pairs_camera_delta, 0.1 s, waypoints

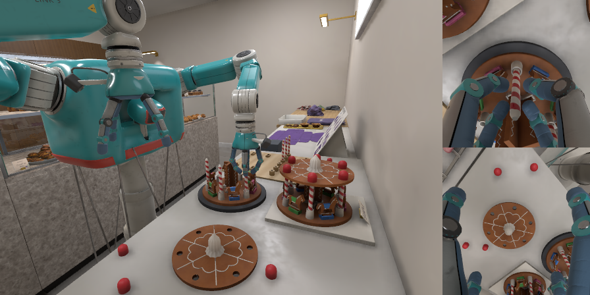R -163 -18 423, 5 96 26, 46 -26 85, 126, tips 0 -73 123, 72 0 123, 0 72 123, -72 0 123. L 79 71 688, 5 96 29, -20 29 -94, 26, tips 0 19 123, 20 0 123, 0 -20 123, -19 0 123. Base. Camera 1224, -5 -96 -27

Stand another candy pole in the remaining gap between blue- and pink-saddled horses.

R: position x=+0 y=+0 z=+0 rotation rx=+0.3 ry=+0.0 rz=+0.0 | L: position x=-1 y=-29 z=-8 grip=-1 thumb thumb_x=+0 thumb_y=+0 thumb_z=+0 index index_x=+0 index_y=+0 index_z=+0 middle middle_x=+0 middle_y=+1 middle_z=-1 ring ring_x=+0 ring_y=+0 ring_z=+0 | base forward=+0 left=+0 turn_left=-0.1
